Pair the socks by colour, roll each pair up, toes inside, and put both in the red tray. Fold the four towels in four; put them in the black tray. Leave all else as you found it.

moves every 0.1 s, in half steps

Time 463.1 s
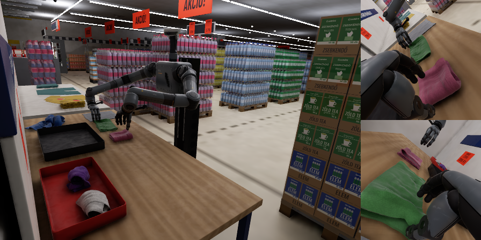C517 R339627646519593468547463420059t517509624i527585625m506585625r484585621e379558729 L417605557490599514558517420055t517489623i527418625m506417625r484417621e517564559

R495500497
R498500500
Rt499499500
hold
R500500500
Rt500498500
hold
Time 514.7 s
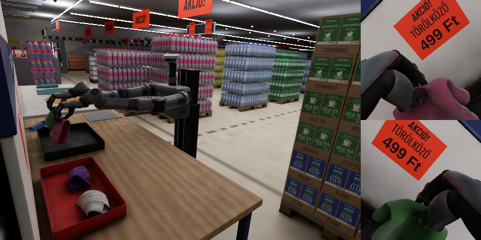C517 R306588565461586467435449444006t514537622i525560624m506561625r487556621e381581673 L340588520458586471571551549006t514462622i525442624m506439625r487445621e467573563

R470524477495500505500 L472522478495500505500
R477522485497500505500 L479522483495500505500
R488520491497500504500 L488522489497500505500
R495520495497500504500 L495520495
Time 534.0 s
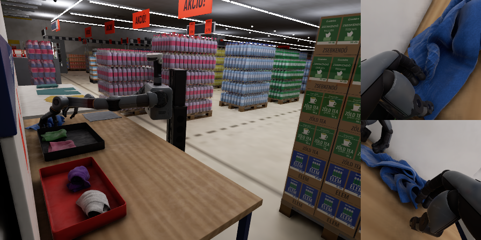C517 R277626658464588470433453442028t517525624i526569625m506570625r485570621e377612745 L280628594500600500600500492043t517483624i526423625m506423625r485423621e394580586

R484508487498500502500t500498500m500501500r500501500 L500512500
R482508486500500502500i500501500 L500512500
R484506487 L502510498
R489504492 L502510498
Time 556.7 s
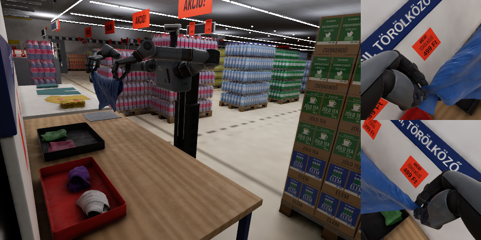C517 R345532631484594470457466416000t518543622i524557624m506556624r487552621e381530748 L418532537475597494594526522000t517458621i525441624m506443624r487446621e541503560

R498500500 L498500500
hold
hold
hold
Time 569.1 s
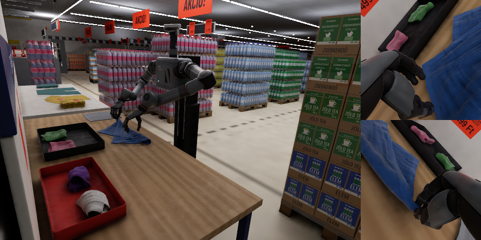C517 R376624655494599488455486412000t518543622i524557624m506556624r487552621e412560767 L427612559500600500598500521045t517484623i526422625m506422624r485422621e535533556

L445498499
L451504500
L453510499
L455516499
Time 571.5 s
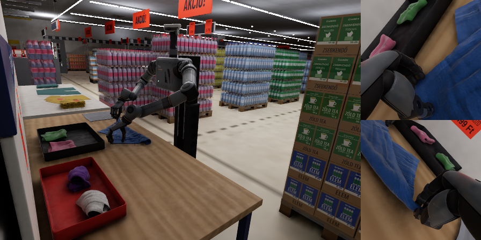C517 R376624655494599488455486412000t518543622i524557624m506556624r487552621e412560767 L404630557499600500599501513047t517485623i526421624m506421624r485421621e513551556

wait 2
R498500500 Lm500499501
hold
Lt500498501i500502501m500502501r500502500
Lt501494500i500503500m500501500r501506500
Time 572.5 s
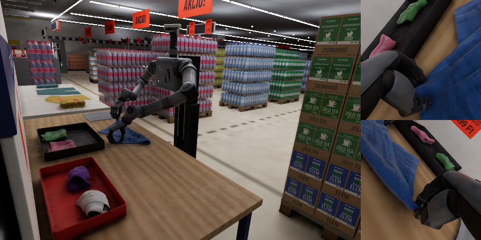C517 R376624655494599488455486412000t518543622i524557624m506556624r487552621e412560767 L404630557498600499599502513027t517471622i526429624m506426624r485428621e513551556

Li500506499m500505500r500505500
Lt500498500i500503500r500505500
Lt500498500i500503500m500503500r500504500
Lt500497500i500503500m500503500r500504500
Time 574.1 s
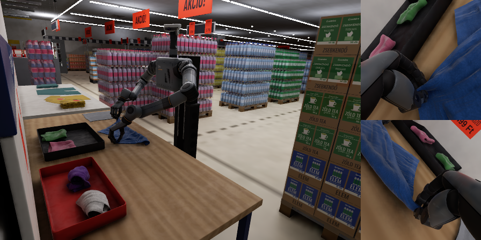C517 R376623655494599488455486412000t518543622i524557624m506556624r487552621e412560767 L404630557498600499599502513005t517461621i525440623m506439624r486442621e513551556

Lt502492498r500501500
Lm500503499
Lr500501500
Li499507498r500501500
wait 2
R495492493 L504492501t502492497
R490484488502502498500 L506480501500498498500
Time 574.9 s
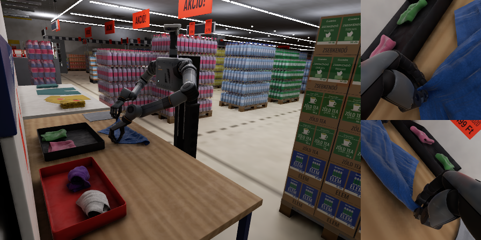C517 R375622654494599488455486412000t518543622i524557624m506556624r487552621e411560767 L404629557499600499599501513004t517461621i525441623m506440623r487443621e513550556

R486478487504502499500 L504472499r500501500
R487474485502502498500 L504466499500496498500
R487470485502502498500 L506462501
R487468485 L506460499500496498500
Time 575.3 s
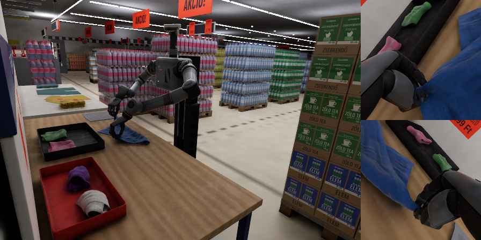C517 R372617651495599490453489412000t518543622i524557624m506556624r487552621e407558764 L406621557500600500599500515003t517460621i525441623m506441623r487444621e516547555

R485466483502502500500 L506460499500496498500
R483464482 L507458497500496500500m500502500e510470492
R484458480500502498500 L509454498500496500500
R482450480500504498500 L511450496500494500500t501492497
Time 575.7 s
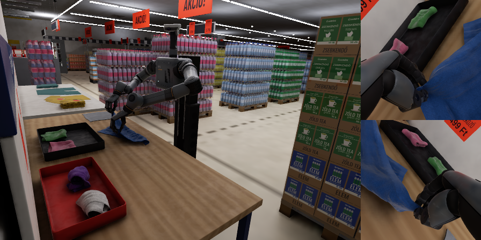C517 R369608647495599491452490413000t518543622i524557624m506556624r487552621e401556762 L408612557500600500598500519003t517460621i525441623m506441624r487444621e518541553

R478444477502504500500 L511446494500494500500i499507498m500502499
R479438475502502500500 L514440493500492502500
R477434473500502500500 L514438493500492502500
R477430473500504500500 L516438493500492502500t502491497m500502499
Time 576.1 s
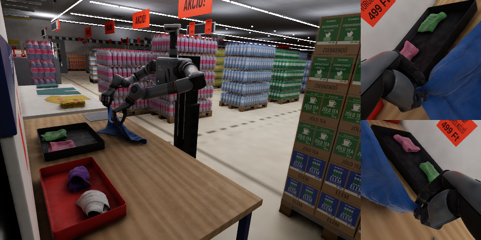C517 R364594641495600492449490414000t518543622i524557624m506556624r487552621e394553757 L410599555499600499597502524003t516461621i525441623m506441624r487444621e523534553

R479428475 L516438493500492502500r500501500
R481428476502502498500 L514436491500492502500
R482432478 L512438490500492502500
R486436481500502500500 L510442492500494500500
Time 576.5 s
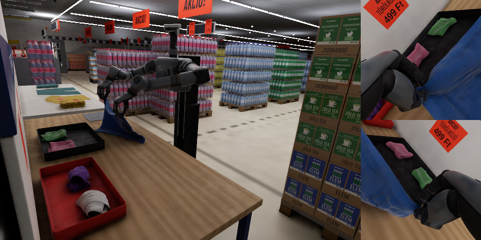C517 R360579636496600493448492415000t518543622i524557624m506556624r487552621e387549750 L414585553497600499595503530003t516460621i525441623m506441624r487445621e528526553

R489438483 L507442493500494502500
R491440484500502500500 L507444493500494502500
R491444486500504500500 L507446493500494502500
R491444486e480478479 L507446493500494502500e509468504
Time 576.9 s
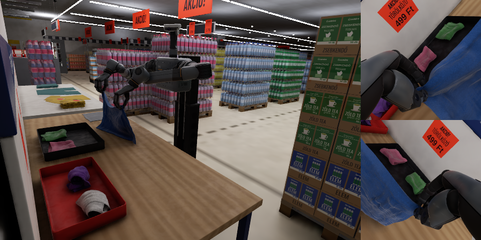C517 R358566633495600493446492416000t518543622i524557624m506556624r487552621e383545745 L415573552495600498594505535003t516460621i525441623m506441624r487445621e531520554

R491444486 L506446493500494502500e511470504
R493446486 L505448495500492502500e505474505
R494446489500502500500 L505450495
R494448489 L506448493500494502500m500503499
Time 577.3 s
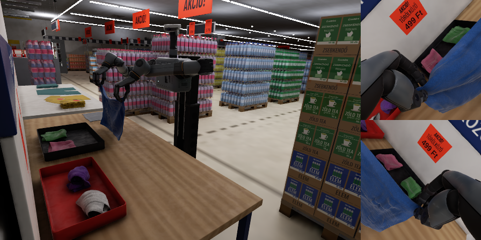C517 R356554630495600493445492417000t518543622i524557624m506556624r487552621e379541740 L416562551494600498592506539003t516460621i525441623m506441624r487445621e533514555

R496448489 L505448495500494502500
R498448489500502500500 L505452495498494502500
R500450492 L503450496498494502500
R501454494 L505456497500494502500
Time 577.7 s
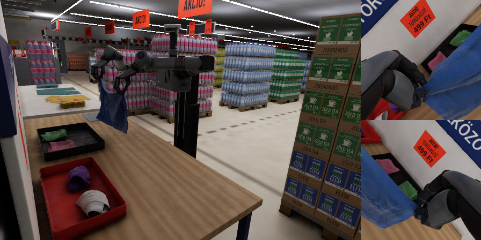C517 R356543628495600493445492417000t518543622i524557624m506556624r487552621e376537735 L417551550493600496590508543003t516460621i525441623m506441624r487445621e534510556

R501472496 L502472498
R500490498
hold
hold
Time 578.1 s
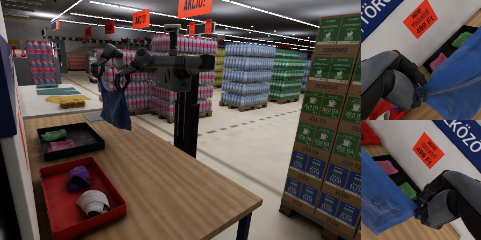C517 R356541628495600493445492417000t518543622i524557624m506556624r487552621e375536733 L417549549492600496589509544003t516460621i525441623m506441624r487445621e534509556

L500500500
hold
hold
hold
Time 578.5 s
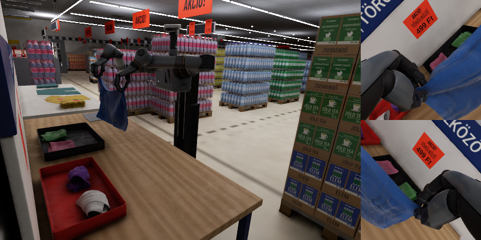C517 R356541628495600493445492417000t518543622i524557624m506556624r487552621e375536733 L417549549492600496589509544003t516460621i525441623m506441624r487445621e534509556

hold
hold
hold
hold
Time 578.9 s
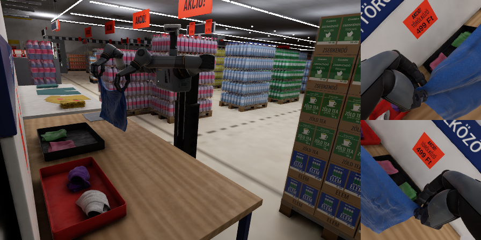C517 R356541628495600493445492417000t518543622i524557624m506556624r487552621e375536733 L417549549492600496589509544003t516460621i525441623m506441624r487445621e534509556

hold
hold
hold
hold
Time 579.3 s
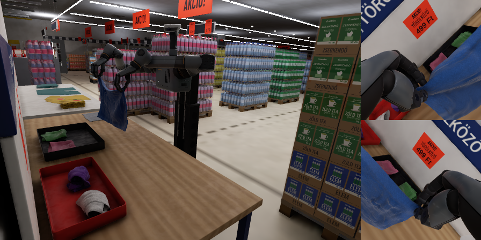C517 R356541628495600493445492417000t518543622i524557624m506556624r487552621e375536733 L417549549492600496589509544003t516460621i525441623m506441624r487445621e534509556

hold
hold
hold
hold
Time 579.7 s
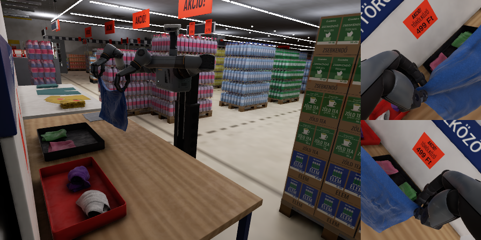C517 R356541628495600493445492417000t518543622i524557624m506556624r487552621e375536733 L417549549492600496589509544003t516460621i525441623m506441624r487445621e534509556

hold
hold
hold
hold
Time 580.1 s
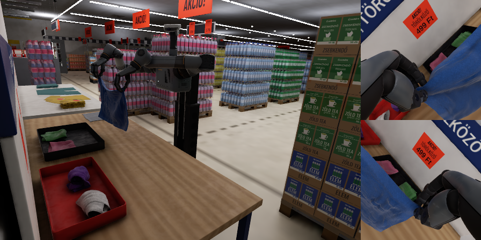C517 R356541628495600493445492417000t518543622i524557624m506556624r487552621e375536733 L417549549492600496589509544003t516460621i525441623m506441624r487445621e534509556

hold
hold
hold
hold
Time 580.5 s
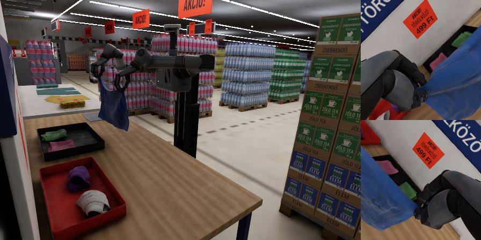C517 R356541628495600493445492417000t518543622i524557624m506556624r487552621e375536733 L417549549492600496589509544003t516460621i525441623m506441624r487445621e534509556

hold
hold
hold
hold
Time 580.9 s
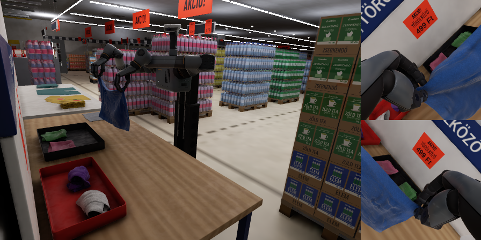C517 R356541628495600493445492417000t518543622i524557624m506556624r487552621e375536733 L417549549492600496589509544003t516460621i525441623m506441624r487445621e534509556

hold
hold
hold
hold
hold
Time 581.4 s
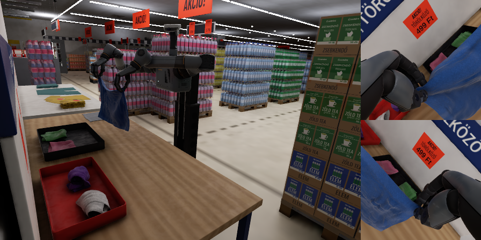C517 R356541628495600493445492417000t518543622i524557624m506556624r487552621e375536733 L417549549492600496589509544003t516460621i525441623m506441624r487445621e534509556

hold
hold
hold
hold
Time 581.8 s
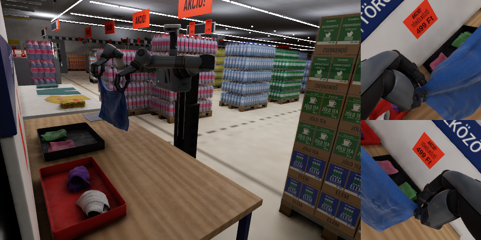C517 R356541628495600493445492417000t518543622i524557624m506556624r487552621e375536733 L417549549492600496589509544003t516460621i525441623m506441624r487445621e534509556

R486504489502504498500 L486504489501500496500
R470508477505506497500 L470510477504500493500
R464514474507506495500 L465518472504500493500
R468516477507504495500 L470518475504500493500
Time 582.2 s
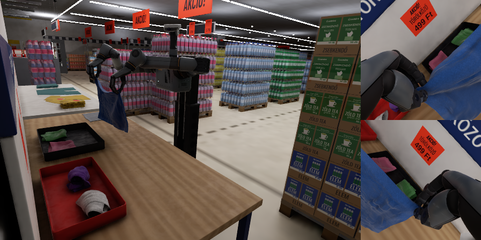C517 R350543623498600497441497419000t518543622i524557624m506556624r487552621e373536728 L412552545497600499590503544003t516460621i525441623m506441624r487445621e527513553

R479514485505504495500 L481516484503500495500
R489512492505502497500 L489514492501500496500
R496514497504502499500 L496514497501500496500
R500516500502500498500 L498516500501500496500
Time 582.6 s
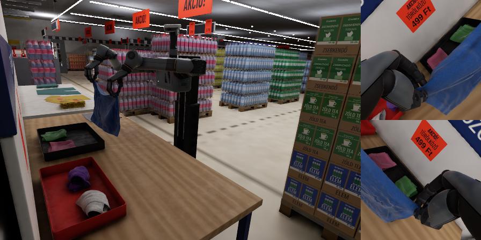C517 R348546622500600501440501420000t518543622i524557624m506556624r487552621e372536723 L410555543501600500590499544003t516460621i525442623m506441624r487445621e522515552

R500520500503500496500 L498520500503500496500
R498522500 L500522500
R500522500500500498500 L500522500502500498500
R502522500500500498500 L502522500
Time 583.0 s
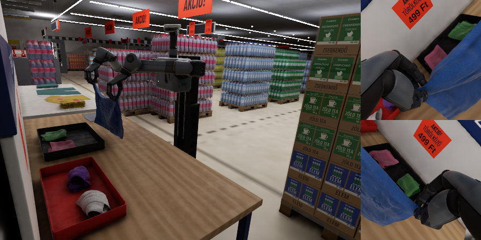C517 R348551622502600502440503420000t518543622i524557624m506556624r487552621e373538724 L409560543503600502590497544003t516460621i525442623m506441624r487445621e521517552

R500520500503500496500 L502520500503500496500
R500520500 L500520502
R502518502500500498500 L502518502
R505516505501500496500 L505518503502500498500
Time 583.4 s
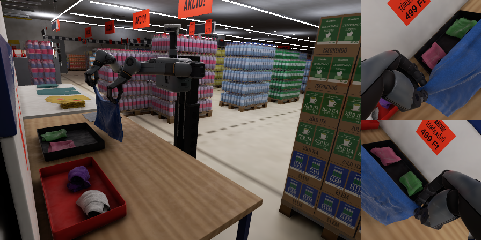C517 R348556622505600504440506420000t518543622i524557624m506556624r487552621e373539724 L410564543504600504590495544003t516461621i525442623m506441624r487445621e521519551

R512514509503500496500 L512514509503500496500
R516514511 L516514513
R517514516502500498500 L520514514501500496500
R519514516503500496500 L520514514503500496500
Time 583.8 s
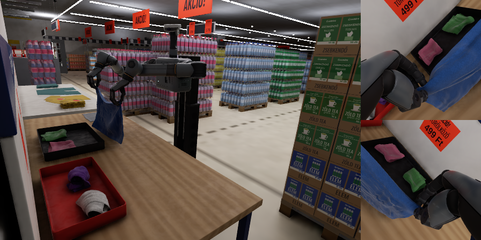C517 R351559625506600505440508420000t518543622i524557624m506556624r487552621e374540726 L413567546507600505590492543003t516461621i525442623m506441624r487445621e523519552

R521514517 L519514516e518490504
R519516516503500496500 L520516514503498496500
R520518514503500496500 L520516514503500496500
R518520514503500496500 L520520514503500496500
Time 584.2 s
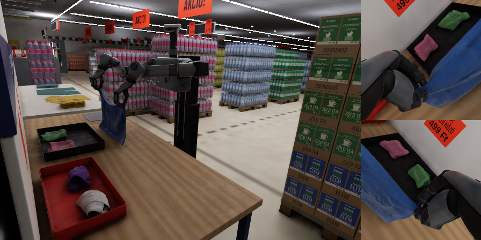C517 R356563628509599507441511420000t518543622i524557624m506556624r487552621e375541730 L418571549509599507589489544003t516461621i525442623m506441624r487445621e526518553

R518520514503500496500 L517520516503500495500
R520520514503500495500 L517520516503500495500
R520522514503500495500 L519522516503500496500
R519522516505500495500 L521522515503500496500
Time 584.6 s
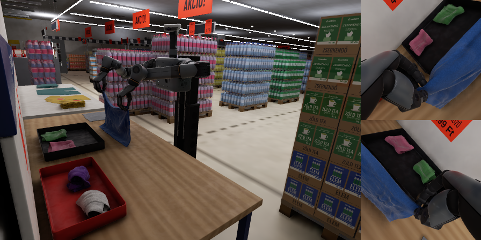C517 R360568631512599509441515421000t518543622i524557624m506556624r487552621e377543733 L422576553512599509589485543003t516461622i525442623m506441624r487445621e528518553

R521522517505500495500 L521522515505500495500
R521524517 L520524514505500495500
R519526516503500496500 L519524516503500495500
R520524514503500495500 L519524516503500495500
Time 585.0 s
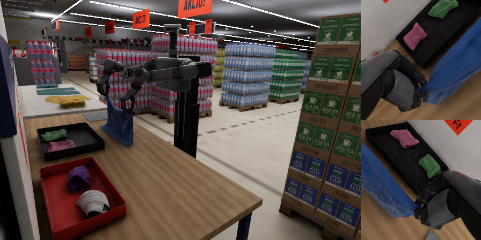C517 R365573635515598512441519421000t518543622i524557624m506556624r487552621e378544736 L426581556516598512588480543003t516461622i525442623m506441624r487445621e531518554

R520524514503500495500 L520526514503500495500
R520524514505500495500 L520526514503500496500
R519524516505500495500 L519524516505500497500
R519526516503500496500e507498516 L519524516505500495500
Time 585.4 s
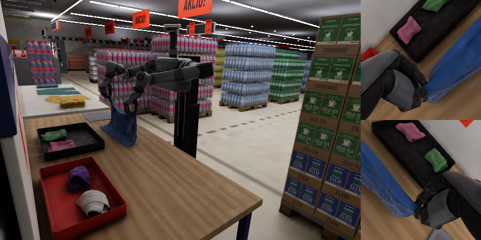C517 R369579638519597515442523422000t518543622i524557624m506556624r487552621e380545739 L430587560519597515587476542003t516461622i525442623m506442624r487445621e533519554

R519526516503500496500 L519526516503500495500
R518526514503500495500 L519528516503500496500
R520528514503500495500 L520528514503500496500
R520528514503500496500 L520528514503500495500
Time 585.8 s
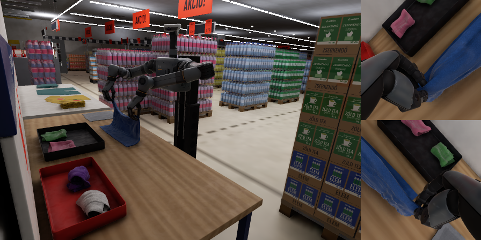C517 R373585641522596517443527422000t518543622i524557624m506556624r487552621e382546742 L435593563522596517587473542003t516461622i525442623m506442624r487445621e534520555

R519528516505500497500 L520528514503500495500
R518526514503500495500 L518526514503500496500
R511516508 L511516508502500498500
hold
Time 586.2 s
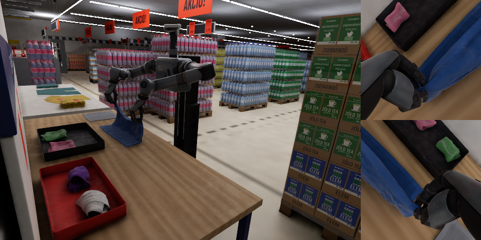C517 R376589644524595519444530423000t518543622i524557624m506556624r487552621e383547745 L438597565524595519586470541003t516461622i525442623m506442623r487445621e535521555

L500500500
R500500500
hold
hold
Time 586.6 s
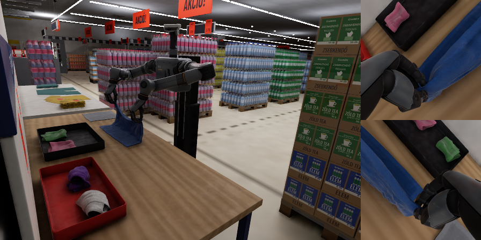C517 R376589644524595519444530423000t518543622i524557624m506556624r487552621e383547745 L438597565524595519586470541003t516461622i525442623m506442623r487445621e535521555

hold
hold
hold
hold
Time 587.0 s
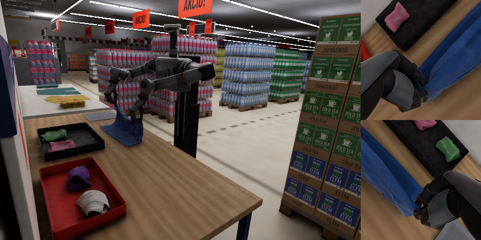C517 R376589644524595519444530423000t518543622i524557624m506556624r487552621e383547745 L438597565524595519586470541003t516461622i525442623m506442623r487445621e535521555

hold
hold
R495510495505500497500 L502508498498498502500
R490520490507502493500 L503518496495498503500
R489524485508502491500 L501524496495498505500
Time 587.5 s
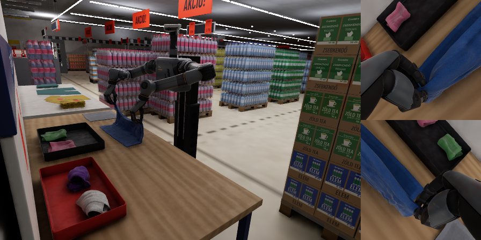C517 R375591643527594521444533424000t518543622i524557624m506556624r487552621e382548742 L438599565523596518586472542003t516461622i525442623m506442624r487445621e535522555

R489526485506502491500 L499524496494496507500
R487526485507502493500 L499522496493496507500
R487526485507502493500 L501522496493496507500
R487526485508502491500 L499522496494498509500
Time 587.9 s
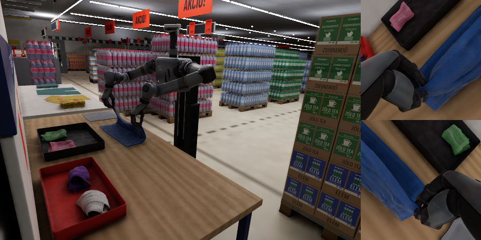C517 R373597640533591526445541427000t518543622i524557624m506556624r487552621e381551735 L437604564518598513586478546003t516461622i525442623m506442624r487445621e536525556

R485528485508502491500 L499524494494498509500
R481530482508502491500 L499524494492496509500
R480532479510502490500 L497524493492496509500e500514502
R478532477510502490500 L495524493492496511500e500516502
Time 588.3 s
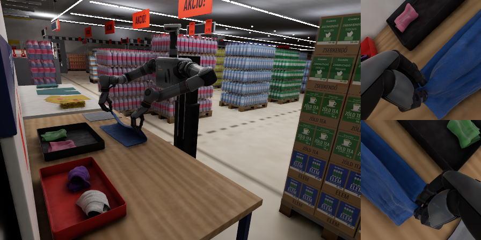C517 R369603636540586532448550431000t518543622i524557624m506556624r487552621e380554727 L437610562511599508586486549003t516461622i525442623m506441624r487445621e538528556

R476534477510504492500 L495526493489496512500
R478536477510504490500 L496526491489498512500
R476532477510504490500 L494524491492498511500
R478532479510502492500 L494522491492496511500
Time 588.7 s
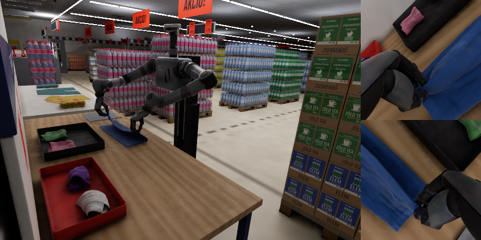C517 R364611631548579538450560437000t518543622i524557624m506556624r487552621e379556716 L435615560502600502586497552002t516460621i525442623m506441624r487445621e538533557

R479528481507502493500 L494520491492496511500
R483526484505502495500 L493520493494498511500
R484524487505502497500 L493518493494498509500
R486522487505502497500 L493516494494498509500
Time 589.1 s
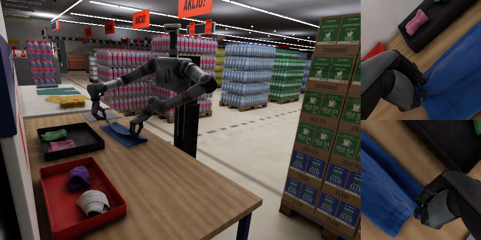C517 R360617627552575541452566441000t518543622i524557624m506556624r487552621e379557707 L433619558495600496584506554002t516460621i525442624m506441624r487445621e539538558

R486520487505502497500 L495516495492496509500
R486518489505502497500 L495516495494496507500
R488516489505502497500 L495514495494498507500
R491516492 L495514495494498507500
